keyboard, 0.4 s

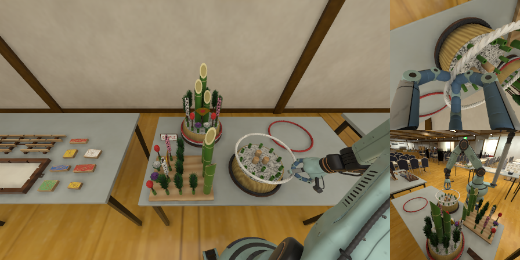R 461 646 327, -28 91 29, -61 -41 68, 6, tips 0 -18 132, 6 6 133, -5 5 133. Base. Camera 817, 0 73 68, 100 0 0

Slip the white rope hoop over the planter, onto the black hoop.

> d3 f61 s2 j1 z5
